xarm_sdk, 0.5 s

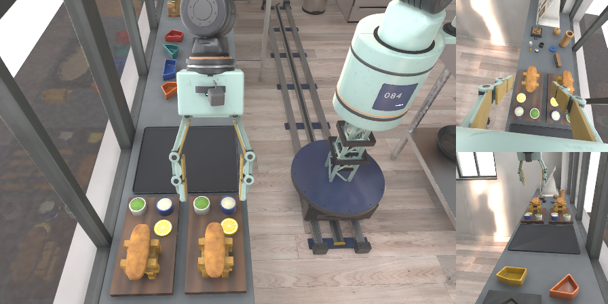R 638 -647 234, 53 -1 -85, -1 -100 1, 110. Camera 1009 -631 793, -64 3 -76, 3 100 1
arm.set_servo_cartesian([638.1, -647.4, 233.5, 179.6, -31.9, -0.4])
arm.set_gripper_position(529)

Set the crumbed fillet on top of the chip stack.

arm.set_servo_cartesian([631.2, -647.6, 243.3, 180.2, -31.5, -0.3])
arm.set_gripper_position(531)
